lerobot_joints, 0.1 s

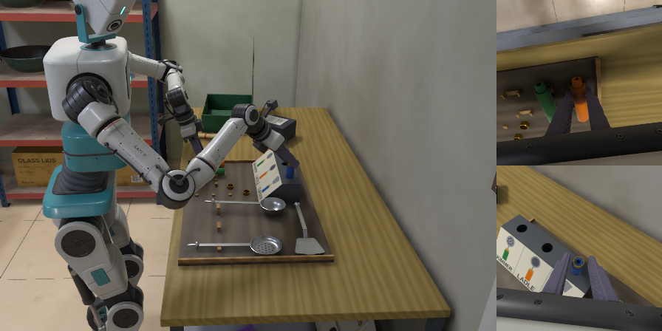R joints 45 30 -40 101 -142 75 20, 626 -134 135, 63 27 -73, 39 -92 0, 36. L joints 64 38 -89 130 -135 89 84, 378 104 32, 34 -5 -94, 13 99 0, 24. Torso joints 385. Base. Camera 219 -1427 794, 18 87 -45, 98 -19 2
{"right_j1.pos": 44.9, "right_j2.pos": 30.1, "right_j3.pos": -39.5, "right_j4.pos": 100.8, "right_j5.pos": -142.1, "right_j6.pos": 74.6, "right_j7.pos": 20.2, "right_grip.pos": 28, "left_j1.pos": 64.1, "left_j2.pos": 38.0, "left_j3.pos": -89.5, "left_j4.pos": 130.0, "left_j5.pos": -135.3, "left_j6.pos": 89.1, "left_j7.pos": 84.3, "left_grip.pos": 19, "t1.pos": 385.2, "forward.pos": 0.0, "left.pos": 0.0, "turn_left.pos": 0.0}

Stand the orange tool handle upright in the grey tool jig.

{"right_j1.pos": 44.8, "right_j2.pos": 30.4, "right_j3.pos": -39.4, "right_j4.pos": 101.5, "right_j5.pos": -141.9, "right_j6.pos": 75.0, "right_j7.pos": 20.5, "right_grip.pos": 28, "left_j1.pos": 64.4, "left_j2.pos": 38.0, "left_j3.pos": -89.1, "left_j4.pos": 130.2, "left_j5.pos": -134.8, "left_j6.pos": 89.4, "left_j7.pos": 84.3, "left_grip.pos": 0, "t1.pos": 385.2, "forward.pos": -0.2, "left.pos": 0.0, "turn_left.pos": 0.0}
